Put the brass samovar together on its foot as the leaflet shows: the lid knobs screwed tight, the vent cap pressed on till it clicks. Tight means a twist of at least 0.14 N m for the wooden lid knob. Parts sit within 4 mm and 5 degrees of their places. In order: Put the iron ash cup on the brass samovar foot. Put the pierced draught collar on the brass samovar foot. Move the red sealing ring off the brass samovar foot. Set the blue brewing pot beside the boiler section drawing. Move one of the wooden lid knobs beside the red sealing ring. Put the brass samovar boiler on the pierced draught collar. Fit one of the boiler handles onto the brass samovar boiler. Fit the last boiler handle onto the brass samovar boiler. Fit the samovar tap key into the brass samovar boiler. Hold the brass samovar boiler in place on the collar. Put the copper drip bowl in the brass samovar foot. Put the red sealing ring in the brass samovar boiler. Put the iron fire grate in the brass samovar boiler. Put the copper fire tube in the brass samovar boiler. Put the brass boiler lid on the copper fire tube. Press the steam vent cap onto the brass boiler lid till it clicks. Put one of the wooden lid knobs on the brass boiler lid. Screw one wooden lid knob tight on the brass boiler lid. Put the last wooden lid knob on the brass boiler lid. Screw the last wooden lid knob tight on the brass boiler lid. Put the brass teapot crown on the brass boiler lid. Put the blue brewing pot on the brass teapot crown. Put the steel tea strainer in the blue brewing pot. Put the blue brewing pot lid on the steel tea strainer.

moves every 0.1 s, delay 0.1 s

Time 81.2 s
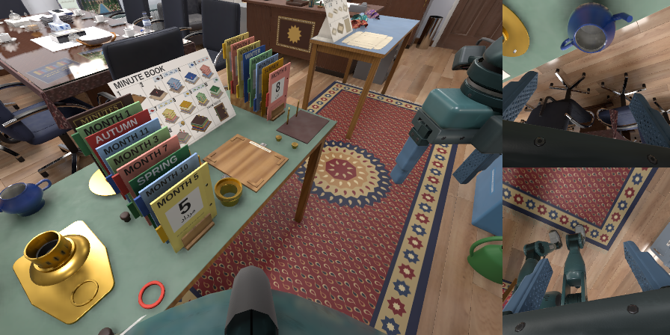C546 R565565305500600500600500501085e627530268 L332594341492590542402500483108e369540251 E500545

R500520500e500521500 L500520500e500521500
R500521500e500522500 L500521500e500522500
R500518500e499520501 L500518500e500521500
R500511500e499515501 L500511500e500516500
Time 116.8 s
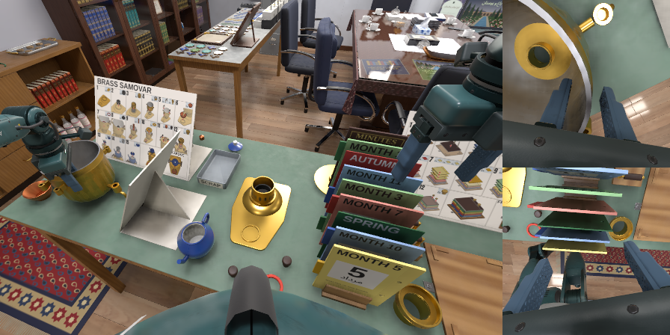C546 R565564306500600500600500501085e627529268 L373627354500600500548500412035e387551284 E500545

hold
hold
hold
hold
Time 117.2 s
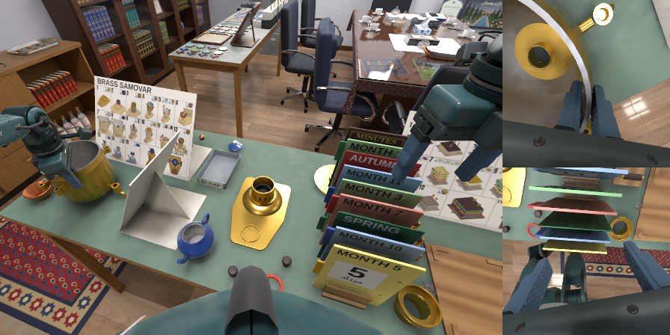C546 R565564306500600500600500501085e627529268 L373627354500600500548500412008e387551284 E500545

hold
hold
hold
L500497500
L500494500
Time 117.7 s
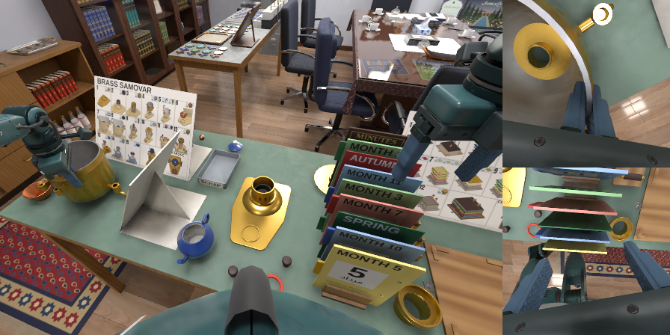C546 R565564306500600500600500501085e627529268 L373627354500600500548500412005e387551284 E500545

L500486501
L500476502
L500469503
L499465502
